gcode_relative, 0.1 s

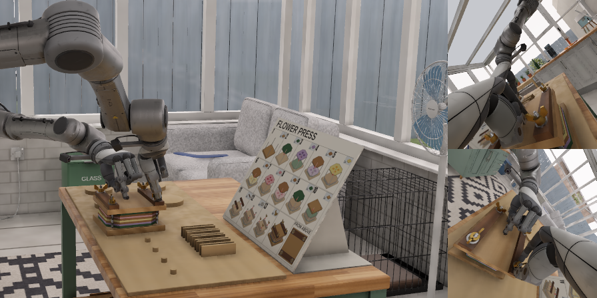R 699 -39 100, 24 -2 -97, 11 99 0, 5, tips 16 35 135, 17 65 136, 7 47 80, -11 44 71. L 639 24 84, 22 -54 -81, -29 76 -59, 0, tips 23 -48 87, 20 -49 134, 6 -47 81, -10 -43 72. Base. Camera 274 -1629 526, 34 92 -19, 94 -34 3

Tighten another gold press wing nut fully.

T1 G91 G1 X0.0 Y0.0 Z0.0 A0.1 B1.3 C-2.0 S2.9
T1 M100 (index) 0.2 -1.6 0.2
